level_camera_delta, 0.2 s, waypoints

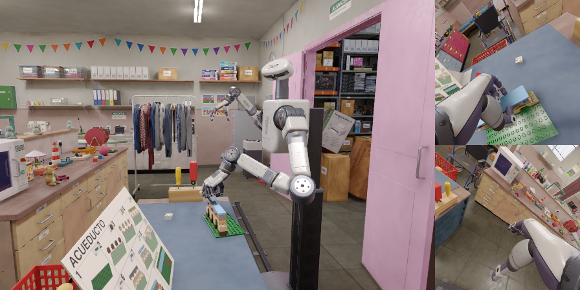R 19 70 1882, 0 100 0, -100 0 -7, 96, tips 15 -12 123, 21 106 124, 4 106 125, -13 107 122, -28 104 102. L -21 403 1160, 3 99 10, 95 -7 31, 16, tips 17 -26 107, 17 -68 108, 7 -45 63, -10 -43 56, -22 -42 51. Base. Camera 522, 0 13 99, 100 0 0

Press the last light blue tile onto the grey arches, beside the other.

R500500500 L500504500500500500485t500494497i501505498m500500500r500501500l500500500 B500500500
